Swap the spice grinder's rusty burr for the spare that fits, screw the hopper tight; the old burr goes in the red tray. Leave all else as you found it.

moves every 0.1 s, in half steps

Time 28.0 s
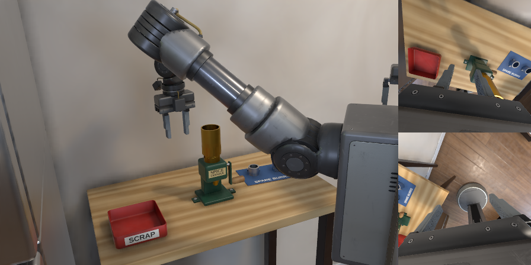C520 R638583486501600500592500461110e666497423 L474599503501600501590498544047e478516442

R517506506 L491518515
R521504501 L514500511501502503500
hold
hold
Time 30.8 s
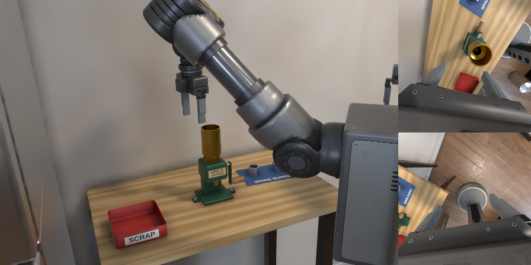C520 R640583487500600500592500460110e667497423 L492583501500600500541500409084e487506438

L550498488498608499500e499500497
L544506490498608499500e496504500
L533520492498606499500
L522538495500600500500e484516507
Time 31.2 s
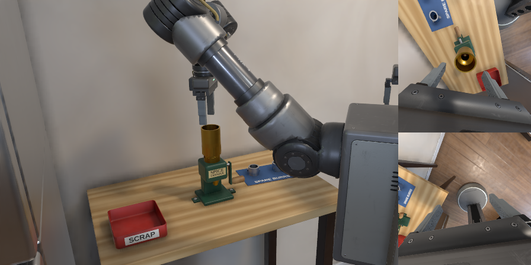C520 R640583487500600500592500460110e667497423 L501584499500600500466500406084e487505437

L509566496500566500500e463538517
L503586499501528498500
L500578500
L500554500500500500500
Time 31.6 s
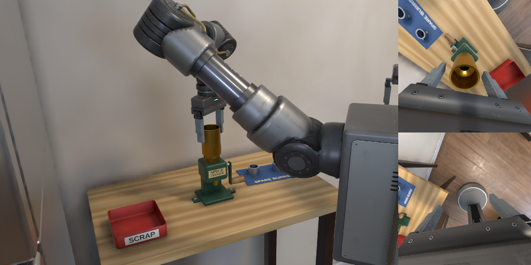C520 R640583487500600500592500460110e667497423 L502599499500600500440500420084e480514442

L501524498
hold
hold
L500500500
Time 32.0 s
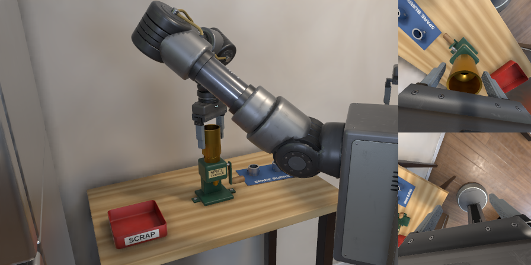C520 R640583487500600500592500460110e667497423 L502602499500600500440500420084e479516443

hold
hold
hold
L500498500500500500463
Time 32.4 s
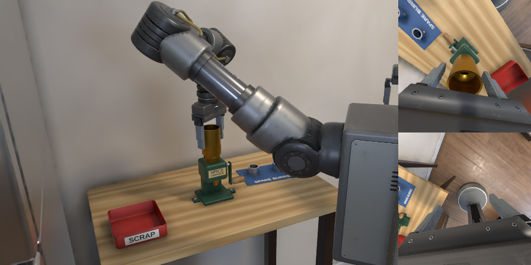C520 R640583487500600500592500460110e667497423 L502603499500600500440500420084e479516443

hold
hold
hold
hold
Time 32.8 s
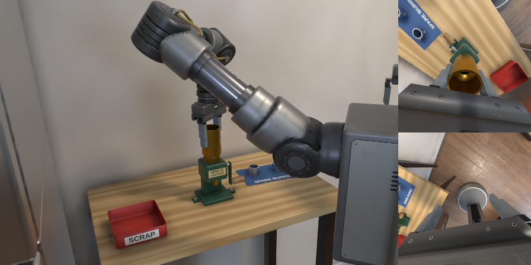C520 R640583487500600500592500460110e667497423 L502603499500600500440500420056e479516443

hold
L501500498500496500500
L501500498500478500500
L501500498500456500500
L500498500500422500500
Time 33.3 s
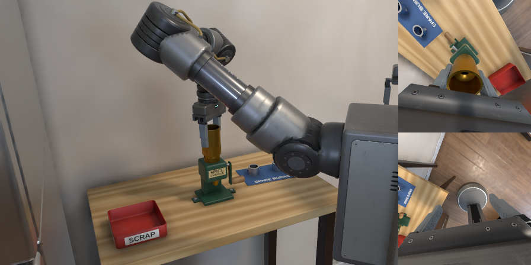C520 R640583487500600500592500460110e667497423 L502603499500600500448500414057e478516443

L500498500500398500500
L499498502500388500500
L500498500500388500500
L503498499500386500500
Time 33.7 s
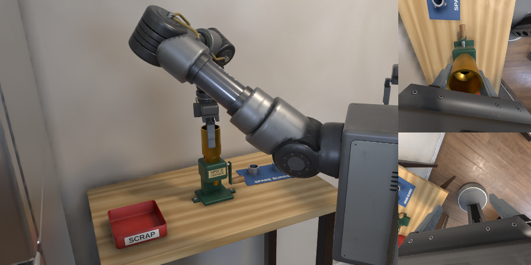C520 R640583487500600500592500460110e667497423 L502602499500600500517500401057e477518443

L502496501500392500500
L502496501500404500500
L505494503500420500500
L503494502499438502500
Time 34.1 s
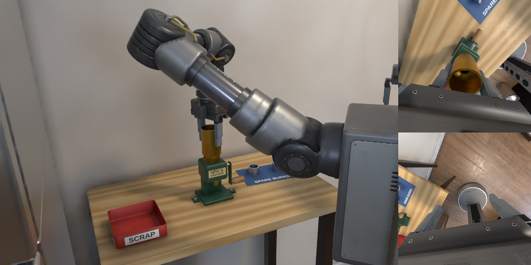C520 R640583487500600500592500460110e667497423 L502602499500600500567500426058e476519443

L502492504500456500500
L501494503500476500500
hold
hold
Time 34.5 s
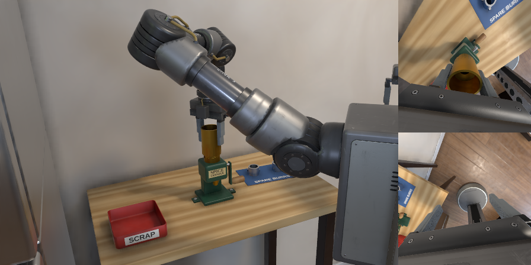C520 R640583487500600500592500460110e667497423 L502602499500600500582500443057e476519444

hold
L500500500
L500502500500500500510
L500502500
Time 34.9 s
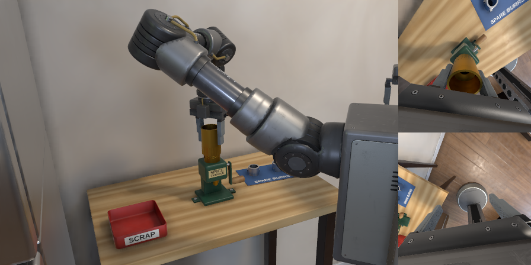C520 R640583487500600500592500460110e667497423 L502602499500600500584500446057e476519444

hold
hold
L501500498502506501500
L501500498500530500500
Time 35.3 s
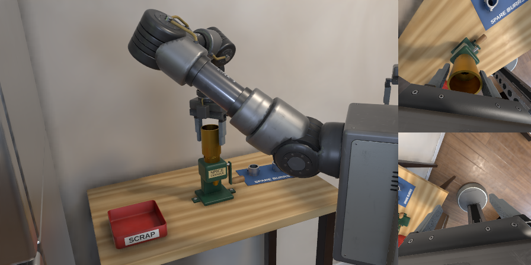C520 R640583487500600500592500460110e667497423 L502602499500600500583500445067e476519444

L500500500500556500500
L500500500500572500500e507490497
L500500500500570500500
L501498498500546500500
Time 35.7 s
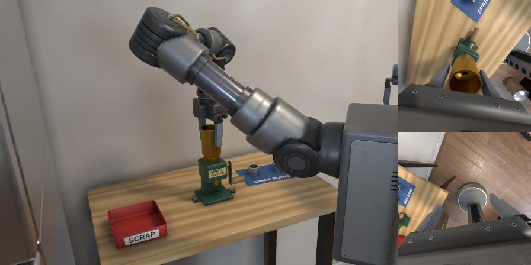C520 R640583487500600500592500460110e667497423 L502602499500600500552500415067e477518444

hold
hold
L500500500500500500481
hold
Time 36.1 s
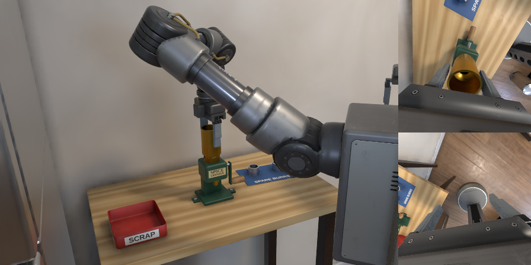C520 R640583487500600500592500460110e667497423 L502602499500600500545500411067e477518443

L500500500
hold
L500500500500496500500
L500500500500480500500
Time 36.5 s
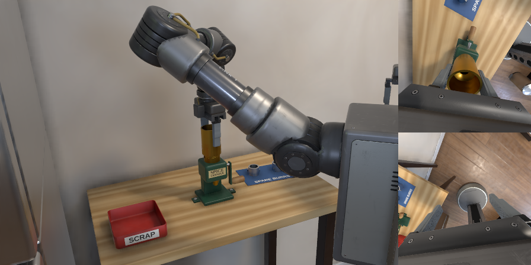C520 R640583487500600500592500460110e667497423 L502602499500600500547500412057e477518443

L500500500500458500500
L500500500500432500500
L500500500500412500500e501498498
L500498500500402500500e513482494
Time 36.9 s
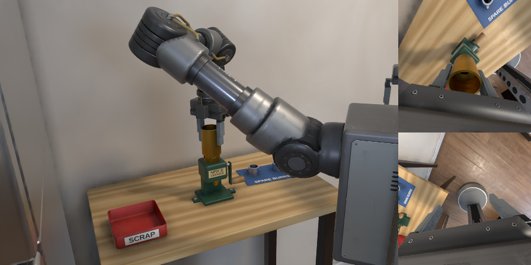C520 R640583487500600500592500460110e667497423 L502602499500600500584500446057e477518444

L500498500500400500500
L500498500500398500500
L500496500500400500500
L498496499500414500500
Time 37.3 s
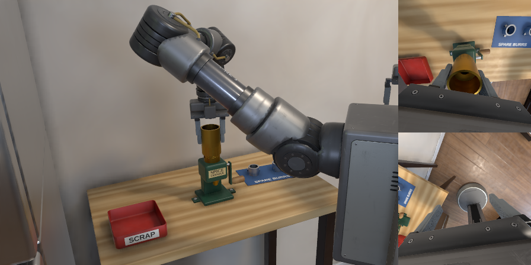C520 R640583487500600500592500460110e667497423 L502602499501600500599500513057e477517443

L500494500502432501500e502496497
L500494500501450503500
L501494498499464502500
L501498498500482500500
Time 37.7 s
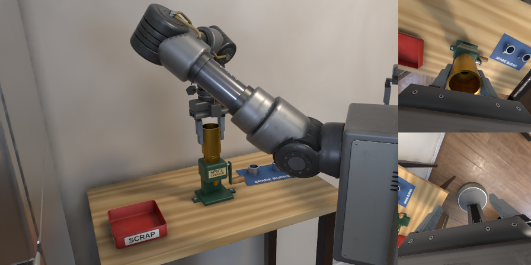C520 R640583487500600500592500460110e667497423 L502601499500600500590500544057e478517443

L500498500
hold
L500498500500500500500
hold
L501490498
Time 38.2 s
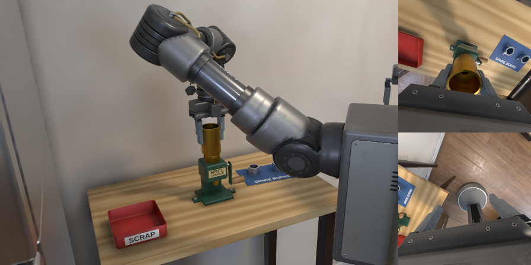C520 R640583487500600500592500460110e667497423 L502601499500600500589500545057e477517443

L501474498
L489454503
L468440506
L441454513500502500500
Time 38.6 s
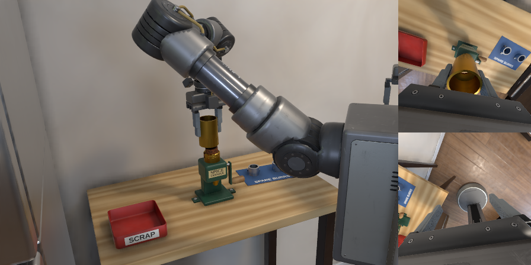C520 R640583487500600500592500460110e667497423 L500595500500600500589500545057e480513440

L415486520500504500500
L401520524
L398538524499502502500
L406552522501502503500
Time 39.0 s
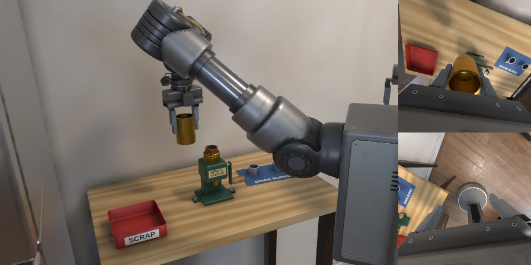C520 R640583487500600500592500460110e667497423 L480595504501600500590499543057e479515442

L421568517501504503500
L436584512
L452598510500504500500e469554523
L467606508
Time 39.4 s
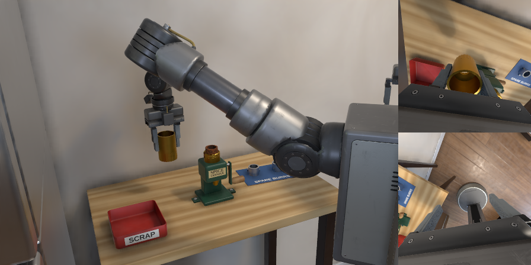C520 R640583487500600500592500460110e667497423 L466611507500600500591500541057e473525447

L480608506500504500500
L489606503
L496600500502502501500
L501580498
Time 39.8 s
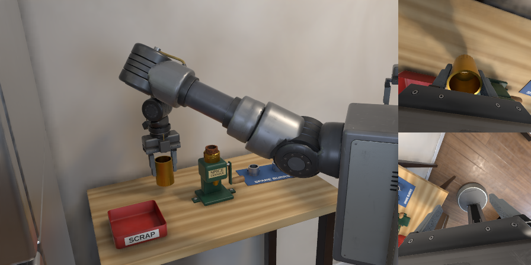C520 R640583487500600500592500460110e667497423 L463630508501600500592500539057e467538451

L503552499
L503524499
hold
L501498498
